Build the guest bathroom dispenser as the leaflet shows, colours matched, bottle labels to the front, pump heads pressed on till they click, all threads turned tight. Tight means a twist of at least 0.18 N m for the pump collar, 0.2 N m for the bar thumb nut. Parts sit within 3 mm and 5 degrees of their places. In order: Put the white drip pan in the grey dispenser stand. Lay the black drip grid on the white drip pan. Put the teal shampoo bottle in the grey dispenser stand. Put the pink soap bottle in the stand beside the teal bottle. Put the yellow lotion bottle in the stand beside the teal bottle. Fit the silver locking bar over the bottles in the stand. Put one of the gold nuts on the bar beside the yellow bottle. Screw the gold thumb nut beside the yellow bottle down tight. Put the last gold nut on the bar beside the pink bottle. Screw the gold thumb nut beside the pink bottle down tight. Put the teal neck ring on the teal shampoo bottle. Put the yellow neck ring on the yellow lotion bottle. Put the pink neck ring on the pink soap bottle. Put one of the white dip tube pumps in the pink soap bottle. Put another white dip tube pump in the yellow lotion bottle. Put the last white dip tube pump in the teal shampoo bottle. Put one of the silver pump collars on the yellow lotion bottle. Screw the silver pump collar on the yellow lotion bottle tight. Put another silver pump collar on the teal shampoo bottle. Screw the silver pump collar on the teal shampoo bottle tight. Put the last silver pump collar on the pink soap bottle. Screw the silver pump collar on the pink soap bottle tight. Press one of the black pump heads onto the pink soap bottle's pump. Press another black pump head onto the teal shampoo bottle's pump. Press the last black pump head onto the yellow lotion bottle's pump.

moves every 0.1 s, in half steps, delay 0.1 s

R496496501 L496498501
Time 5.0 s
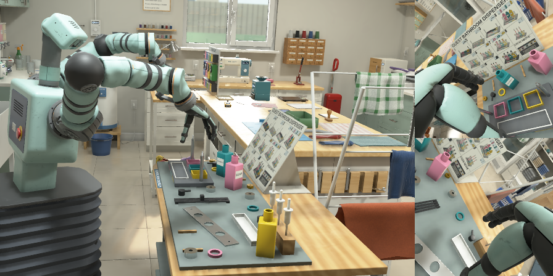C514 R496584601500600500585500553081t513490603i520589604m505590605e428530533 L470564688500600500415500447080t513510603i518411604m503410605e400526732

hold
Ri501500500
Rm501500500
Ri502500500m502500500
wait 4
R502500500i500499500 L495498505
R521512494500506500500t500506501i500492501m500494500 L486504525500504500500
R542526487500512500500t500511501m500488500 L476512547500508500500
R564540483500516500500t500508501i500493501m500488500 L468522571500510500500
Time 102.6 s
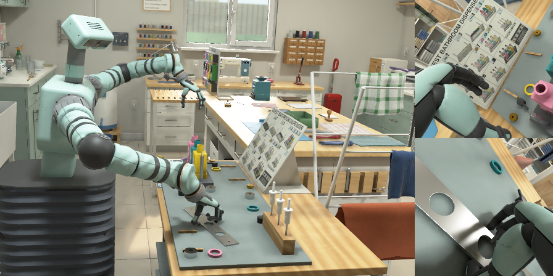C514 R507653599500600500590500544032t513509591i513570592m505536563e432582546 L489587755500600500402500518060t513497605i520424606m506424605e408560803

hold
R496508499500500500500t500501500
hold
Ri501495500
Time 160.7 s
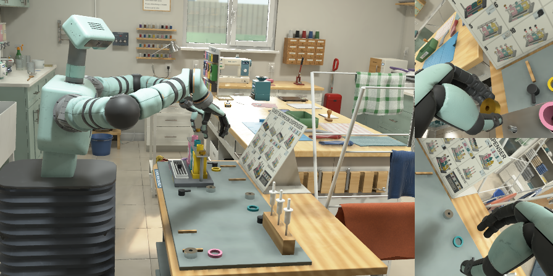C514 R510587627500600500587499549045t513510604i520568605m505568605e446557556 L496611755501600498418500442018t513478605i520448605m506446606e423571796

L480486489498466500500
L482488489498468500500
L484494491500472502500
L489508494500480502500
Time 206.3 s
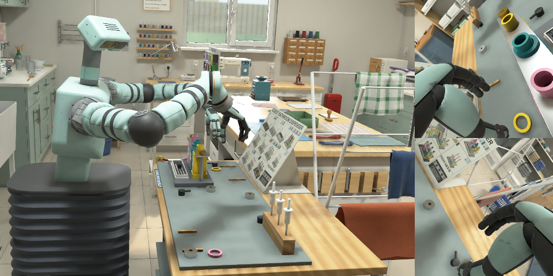C514 R524587615500600500588500548052t513507604i520571605m505572605e463565546 L511616742500600499458501591052t512493604i520429605m506428605e435580788

L508536497502536500500
L506536497500534500500
L506534497500534500500
L506534497502536500500
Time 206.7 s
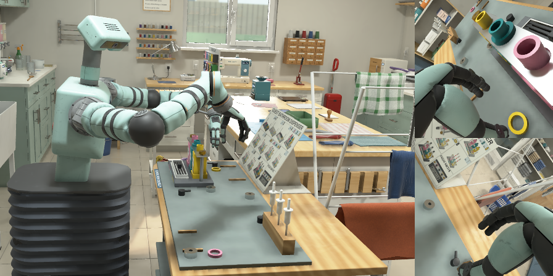C514 R524587615500600500588500548052t513507604i520571605m505572605e463565546 L513624741500600499484501599052t512493604i520429605m506428605e441586783

L506534497502536498500
L508536497502536498500
L508536497502536500500
L505534495502534500500
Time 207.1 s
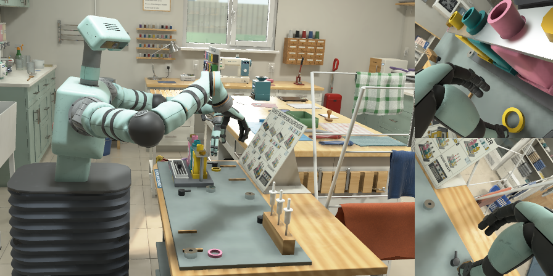C514 R524587615500600500588500548052t513507604i520571605m505572605e463565546 L515633741500600499513500599052t512493604i520429605m506428605e448590776

L503530495502530500500
L504528497502526500500
L502528500500516500500
L498528500500508500500
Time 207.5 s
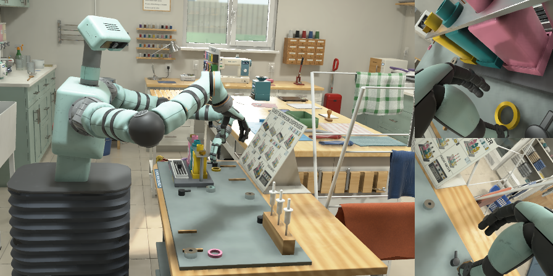C514 R524587615500600500588500548052t513507604i520571605m505572605e463565546 L517641740500600500535500594052t512493604i520429605m506428605e456593767

L498516500
L498502500
hold
hold
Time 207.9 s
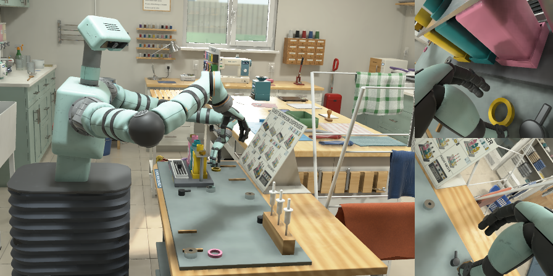C514 R524587615500600500588500548052t513507604i520571605m505572605e463565546 L517644740500600500536500593052t512493604i520429605m506428605e456594766

hold
hold
hold
L498498498
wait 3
L500508500t500493500i500505500m500505500
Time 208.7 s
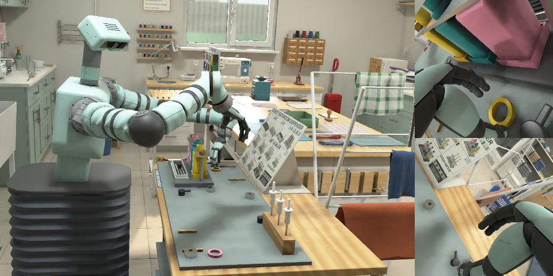C514 R524587615500600500588500548052t513507604i520571605m505572605e463565546 L517644740500600500536500593052t512493604i520429605m506428605e456594766

L500522500
L500524498i500505500m500505500
L498520500t500495500i500505500m500505500
L496510501i500505500m500505500
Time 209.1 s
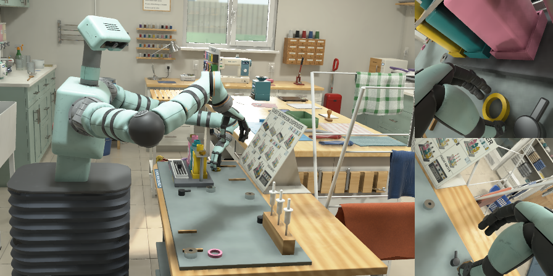C514 R524587615500600500588500548052t513507604i520571605m505572605e463565546 L517649739500600500536500593041t512487604i520434605m506433605e457596764

Lt500497500i500505500m500505500
Lt500496500i499505500m500505500
Lt500501500i499500500m500505500
Lt501500500i499501500m500501500
Lt501495499i500503499m499502499
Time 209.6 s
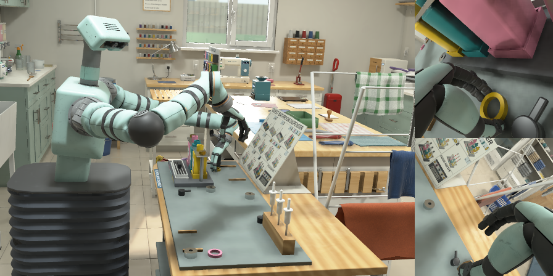C514 R524587615500600500588500548052t513507604i520571605m505572605e463565546 L517649739500600500536500593036t512486604i520437606m506437605e457597763

Lt501491499i500505499m499503499
hold
Lm500504499
Li499506499
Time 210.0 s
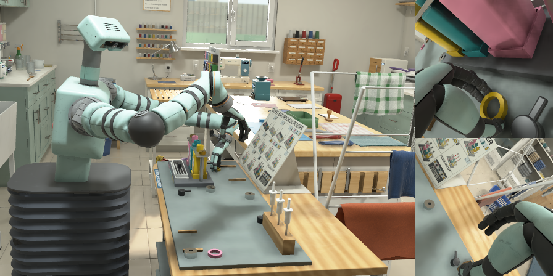C514 R524587615500600500588500548052t513507604i520571605m505572605e463565546 L517649739500600500536500593034t513484604i520437605m505438605e457597763

Lt500493499
L498496502
L498484502
L496470501
L496462499
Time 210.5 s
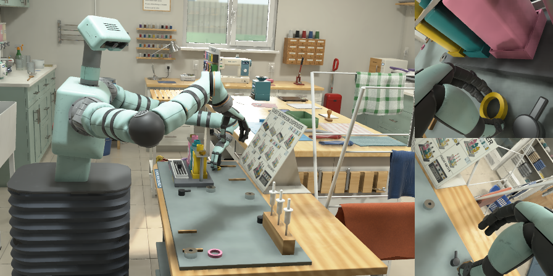C514 R524587615500600500588500548052t513507604i520571605m505572605e463565546 L518648740500600500536500593034t512485604i520438605m505438605e457596764

L496466499
L498478500
hold
hold
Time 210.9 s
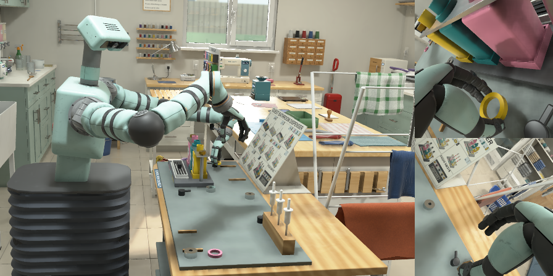C514 R524587615500600500588500548052t513507604i520571605m505572605e463565546 L517642739500600500536500593034t512485604i520438605m505438605e457593766

hold
L490476488500490500500t499492499
L483454474500480500500
L478436467500472500500
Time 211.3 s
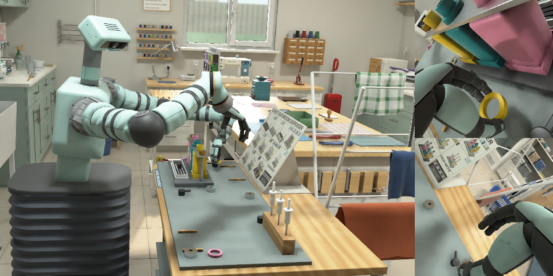C514 R524587615500600500588500548052t513507604i520571605m505572605e463565546 L517639738500600500531500595034t512485604i520438605m505438605e456593767

L475424460500466500500
L474420456498464500500e476466537
L474420454498464500500
L474424454498464500500
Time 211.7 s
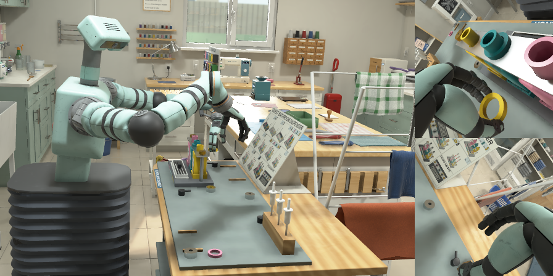C514 R524587615500600500588500548052t513507604i520571605m505572605e463565546 L511621727501600501503499600034t511485604i520438605m505438605e448585778

L476430453498464500500
L476448455498464500500
L474464456498464500500
L474476456498464500500
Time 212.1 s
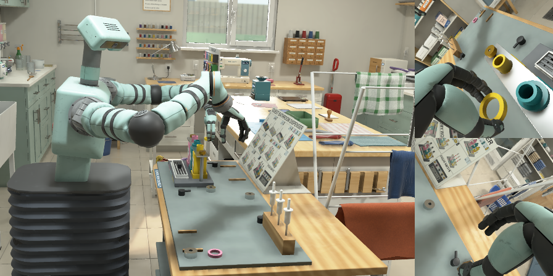C514 R524587615500600500588500548052t513507604i520571605m505572605e463565546 L507611718501600501479499598034t511485604i520438605m505438605e446580781

L474484454498464500500
L476488455500464500500t502492499
L476490455500464500500
L477492459498468500500
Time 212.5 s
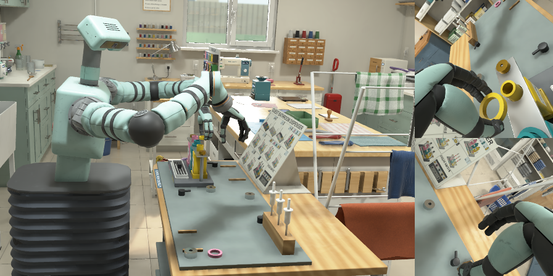C514 R524587615500600500588500548052t513507604i520571605m505572605e463565546 L502608708500600502452499588034t511485604i520438605m505438605e444576782

L480496467498474500500
L486508478498482500500
L492520489500492500500
L496516499500498500500
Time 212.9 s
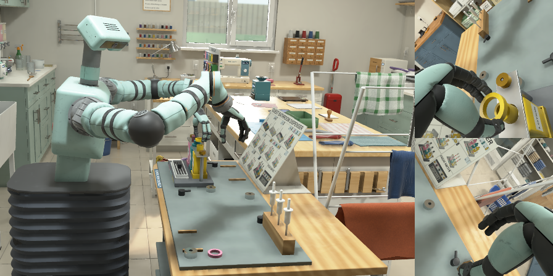C514 R524587615500600500588500548052t513507604i520571605m505572605e463565546 L499609701500600501438499578034t512485604i520438605m505438605e446574781

hold
hold
hold
L498500498
L498504498
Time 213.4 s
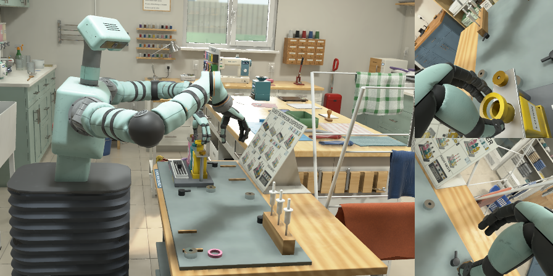C514 R524587615500600500588500548052t513507604i520571605m505572605e463565546 L499611701500600501437499578034t512485604i520438605m505438605e446575781

L498506500
L498506500
L498504500
L498504502
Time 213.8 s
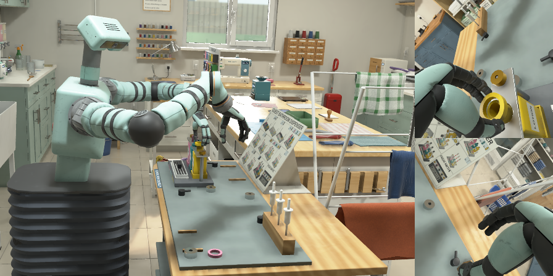C514 R524587615500600500588500548052t513507604i520571605m505572605e463565546 L499612701500600501438499578034t512485604i520438605m505438605e446576781

hold
hold
hold
L498506500
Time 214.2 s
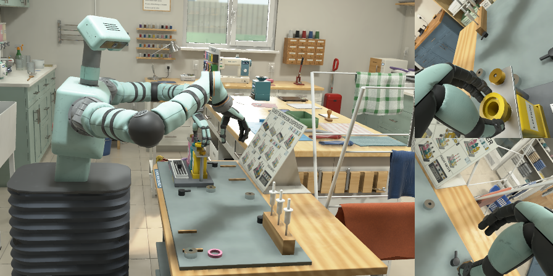C514 R524587615500600500588500548052t513507604i520571605m505572605e463565546 L499613701500600501437499578034t512485604i520438605m505439605e446577781

L498514500498500502500
L498518500
L498516500498498502500
L498508500
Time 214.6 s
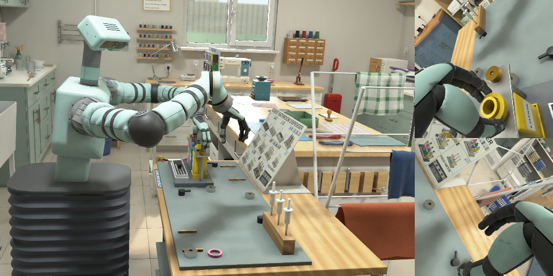C514 R524587615500600500588500548052t513507604i520571605m505572605e463565546 L499616701499600500438499578034t512485604i520438605m505439605e446579781

L498500500500500500500
L498498500
hold
Lt500494499i500503500m500502500
Lt500498500i500501500m500501500
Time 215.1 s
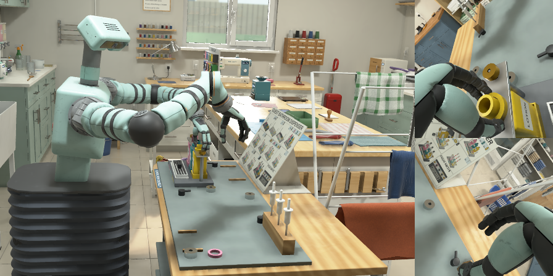C514 R524587615500600500588500548052t513507604i520571605m505572605e463565546 L499618701498600500437499578034t512485604i520438605m505438605e446580781

Lt500501500i500499500m500499500
Lt500502500i500499500
Lt500502500i500498500m500498500
Lt500502500i500497500m500497500
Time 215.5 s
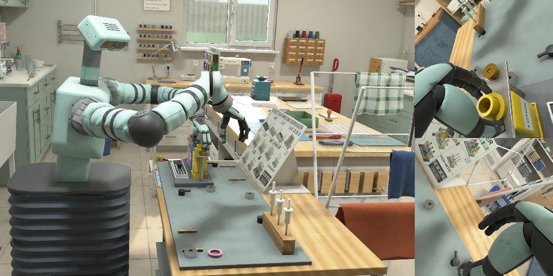C514 R524587615500600500588500548052t513507604i520571605m505572605e463565546 L499618701498600500437499578037t512487604i520436605m505437605e446580781

Lt500505500i500494500m500493500
Lt501506500i500493500m500493500
Lm500494500
hold
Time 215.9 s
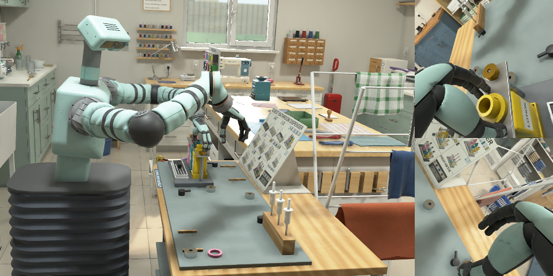C514 R524587615500600500588500548052t513507604i520571605m505572605e463565546 L499618701498600500437499578048t512491604i520430605m505431605e446580781

hold
hold
R495500497 L498494500
R493514481500504500500 L496478501
R487530460500506500500 L496460503500498500500
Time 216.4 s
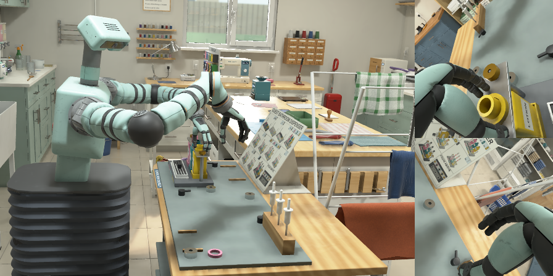C514 R524588614500600500588500547052t513507604i520571605m505572605e463565545 L499617701498600500437499578052t512493604i520429605m505428605e446579781

R481546440500508500500 L499454516500494500500
R479556425500512500500 L500456535500488500500
R480560420500512500500 L502460557500480498500
R480562420500512500500 L503462577502474498500
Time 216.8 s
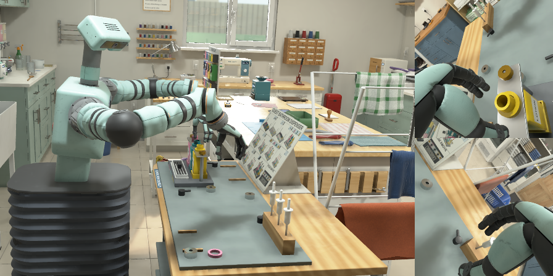C514 R521599600500600501591500541052t513507604i520571605m505572605e450564538 L499608706498600499432499573052t512493604i520429605m505428605e443573783

R480564420500512500500 L503462589502470500500
R480562420498512500500 L506462590500468500500
R482562420498512500500 L506460590500468500500
R482562418500512500500 L506460590502468500500
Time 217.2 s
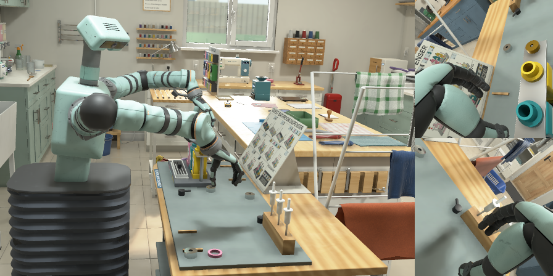C514 R517614582500600500595500532052t513507604i520571605m505572605e436554534 L500600726499600499417500555052t512493604i520429605m505428605e431566790

R480562418500514500500 L505462588502468500500
R480562418500514500500 L505462588502470498500
R480562420500512500500 L505462584502470498500
R480562422500512500500 L504466579502472500500
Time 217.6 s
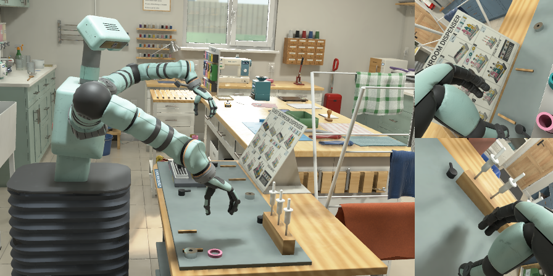C514 R514629564500600501597500523052t513507604i520571605m505572605e432547536 L502592746500600499406500534052t512493604i520429605m505428605e420559794

R484554430500510500500 L503472562502478500500
R488546443498508500500 L501480542500484500500
R492538467498506500500 L499488520
R496530487 L497494507502498500500
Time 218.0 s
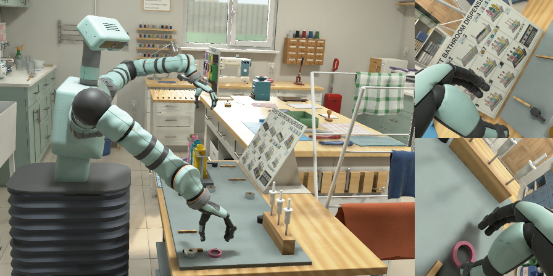C514 R511641550500600501599500516052t513507604i520571605m505572605e432550534 L502587757500600499402500519052t512493604i520429605m505428605e414556794

R497516496
L498498500
hold
hold
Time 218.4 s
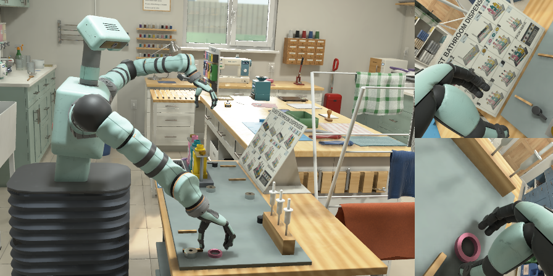C514 R511645549500600500599500516052t513507604i520571605m505572605e432554533 L502587758500600500402500519052t512493604i520429605m505428605e414556794

hold
hold
R500496500
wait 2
R498496500
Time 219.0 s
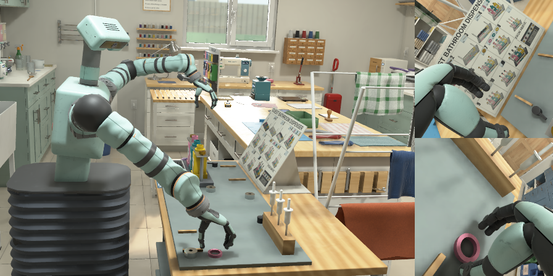C514 R511644549500600500599500516052t513507604i520571605m505572605e432554533 L502587758500600500402500519052t512493604i520429605m505428605e414556794

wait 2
R500508500500500498500t500505500i500495500m500495500
R502520502
R500522502t500505500i500495500
R498518500t500504500i500495500m500496500
